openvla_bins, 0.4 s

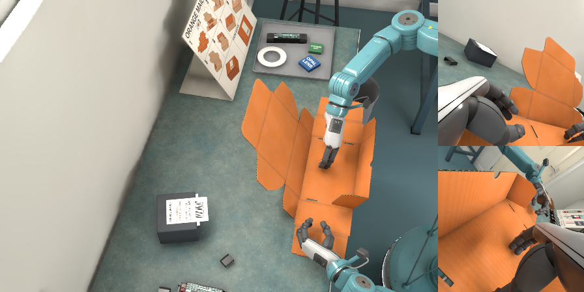R 331 23 1575, -12 57 81, -22 78 -58, 77, tips 14 0 124, 21 93 125, 4 92 125. L 269 215 1403, 17 -61 78, 99 11 -13, 20, tips 15 -30 124, 21 -65 125, 4 -65 125. Base. Camera 2114, -5 -59 -80

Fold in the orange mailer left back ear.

128 128 128 128 128 128 199 128 128 128 128 128 128 128 128 128 60 125 135 128 142 147 57 128 128 128 128 128 128 128 128 128 128 128 128
